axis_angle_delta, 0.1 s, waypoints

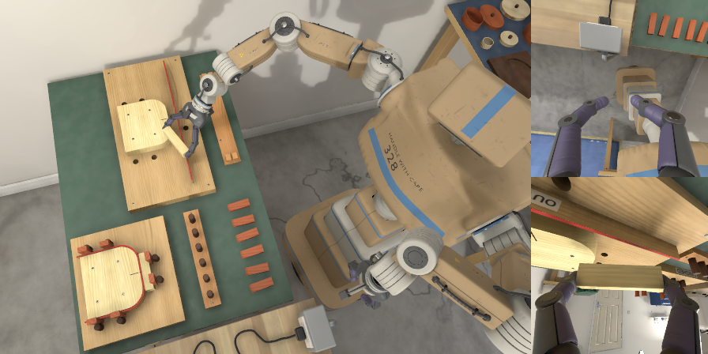R 593 -483 120, 68 16 -71, -23 97 0, 109, tips 0 -63 146, 0 63 147. L 361 190 332, 0 0 -100, 0 -100 0, 32, tips 0 24 146, 0 -24 147. Base. Camera 677 174 1327, -22 -32 -92, -89 45 6

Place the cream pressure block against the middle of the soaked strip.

right position: -1.7 -2.9 0.5; rotation: 0.02 -0.03 -1.00 5.2; gripper: 9.5; thumb: 0.0 2.9 0.1; index: 0.0 -4.6 -0.2
left position: -0.1 0.0 0.0; rotation: -0.44 -0.90 -0.06 0.1; gripper: 3.2; thumb: 0.0 0.0 0.0; index: 0.0 -0.1 0.1
base: 0.0 0.1 0.0
